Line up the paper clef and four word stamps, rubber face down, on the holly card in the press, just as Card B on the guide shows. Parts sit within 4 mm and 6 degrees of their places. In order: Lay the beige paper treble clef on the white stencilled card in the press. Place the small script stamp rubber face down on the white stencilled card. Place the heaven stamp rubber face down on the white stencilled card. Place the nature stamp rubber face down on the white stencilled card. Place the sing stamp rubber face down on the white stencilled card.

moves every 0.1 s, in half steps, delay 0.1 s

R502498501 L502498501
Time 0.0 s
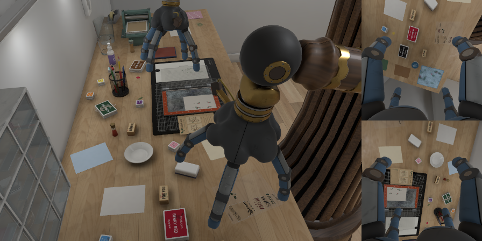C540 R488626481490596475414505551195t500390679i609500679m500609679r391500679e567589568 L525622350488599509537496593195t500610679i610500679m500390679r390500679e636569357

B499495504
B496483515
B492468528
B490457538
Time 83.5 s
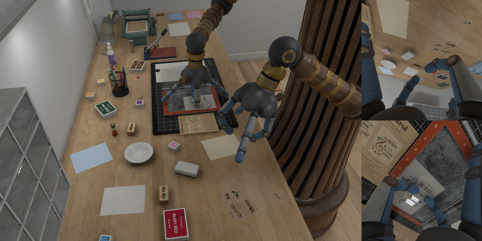C540 R511701525497600500490500599024t500478662i644500660m500522663r354500657e549627623 L540658417460590485591537478026t500523663i646500658m500477663r356500659e658646421

R502498497
hold
hold
hold
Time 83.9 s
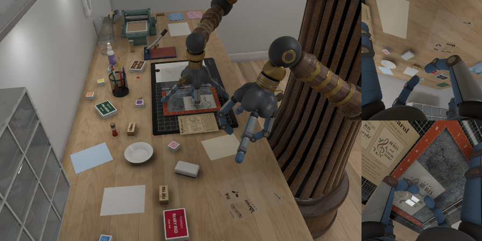C540 R511701524497600500490500599024t500478662i644500660m500522663r354500657e549628622 L540658417460590485591537478026t500523663i646500658m500477663r356500659e658646421

R505500504
R507500508e496496505
R507498508e497494508
R508498506
R508498506
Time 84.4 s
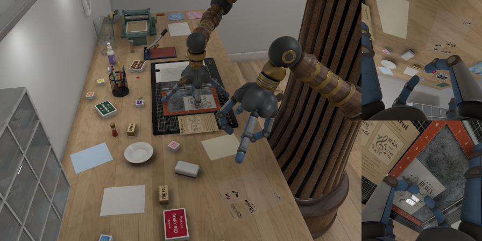C540 R512702525497600500490500599024t500478662i644500660m500522663r354500657e549627624 L540658417460590485591537478026t500523663i646500658m500477663r356500659e658647421

R507498508
hold
hold
hold
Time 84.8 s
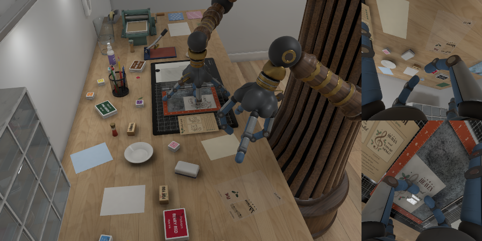C540 R513701527497600500490500599024t500478662i644500660m500522663r354500657e550626625 L540658417460590485591537478026t500523663i646500658m500477663r356500659e658647421

R502498497
R502496494
R501490496
R503482500
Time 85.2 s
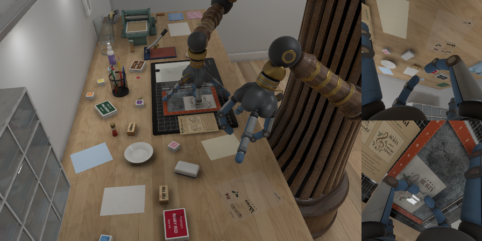C540 R513701526497600500490500599024t500478662i644500660m500522663r354500657e550627624 L540658417460590485591537478026t500523663i646500658m500477663r356500659e658647421

R515472503
R526464505
R535466506
R537474507
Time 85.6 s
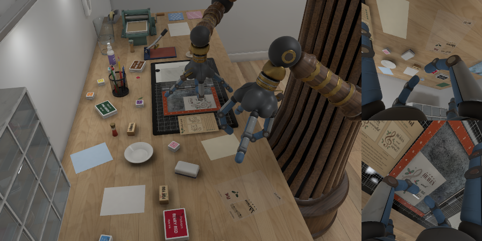C540 R516695527497600500490500599024t500478662i644500660m500522663r354500657e550626626 L540658417460590485591537478026t500523663i646500658m500477663r356500659e658647421

R524486505
hold
R503500500
hold
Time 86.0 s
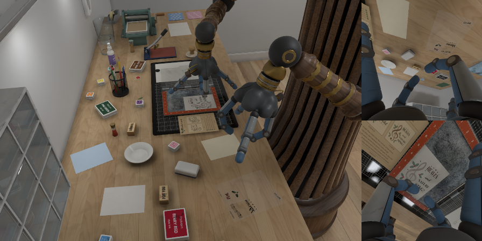C540 R520692527497600500490500599024t500478662i644500660m500522663r354500657e552625627 L540658417460590485591537478026t500523663i646500658m500477663r356500659e658647421

R501494498t500497500m500503500
R495470494t500491500m500509500
R485442487t500487502m500514503e475500484
R461422469495500506500t500486508m500517511e463502470
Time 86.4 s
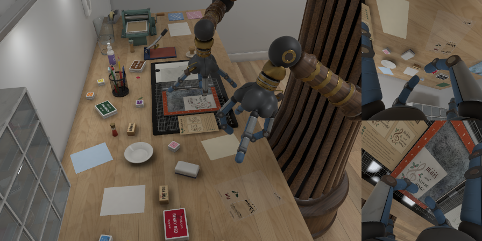C540 R519688526497600500490500599034t500473663i644500660m500526663r354500657e551626627 L540658417460590485591537478026t500523663i646500658m500477663r356500659e658647421

R435416450492500514500t500483516m500516514e455504457
R419426438489500522500t500485513m500515512e453504453
R413438433485500527500t500490508e456500458
R409450431480500530500e463500466
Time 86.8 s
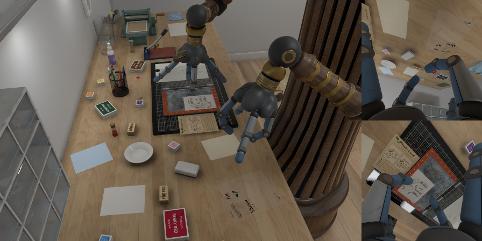C540 R504672515486599493490505599074t500453678i644500660m500546677r354500657e542626619 L540659417460590485591536478026t500523663i646500658m500477663r356500659e658646421

R411458432479500532500m500502501e473500470
R429470448484500528500e499516472
R452480464488500523500t500499500e525528476
R477490481491500516500e525524486
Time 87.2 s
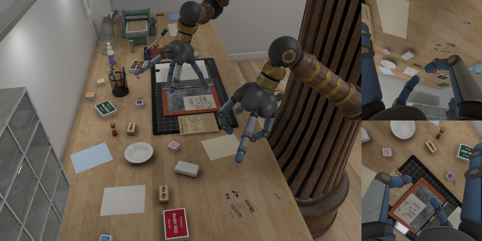C540 R486664502467593482488515598079t500451679i644500659m500549679r354500657e536627611 L540658417460590485591537478026t500523663i646500658m500477663r356500659e658647421

hold
hold
hold
hold
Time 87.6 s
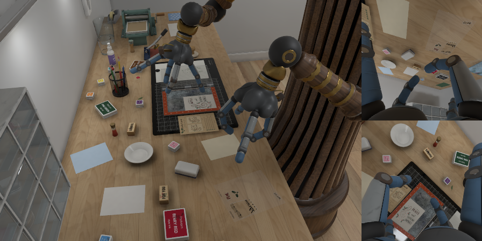C540 R483663501463591479487517598080t500450679i644500659m500549679r354500657e540630610 L540658417460590485591537478026t500523663i646500658m500477663r356500659e658647421

hold
hold
hold
hold
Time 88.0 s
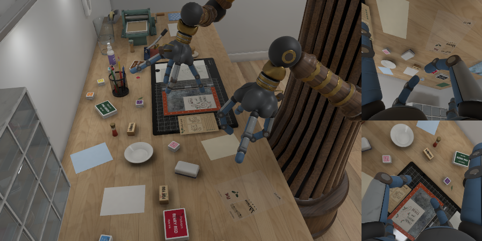C540 R483663501463590479487517598080t500450679i644500659m500549679r354500657e540630610 L540658417460590485591537478026t500523663i646500658m500477663r356500659e658647421

hold
hold
hold
hold
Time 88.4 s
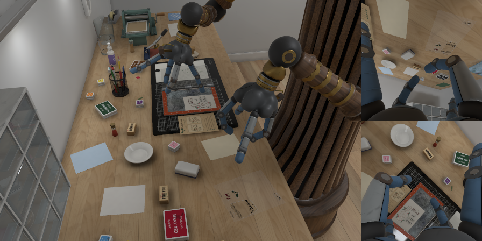C540 R483663501463590479487517598080t500450679i644500659m500549679r354500657e540630610 L540658417460590485591537478026t500523663i646500658m500477663r356500659e658647421

done
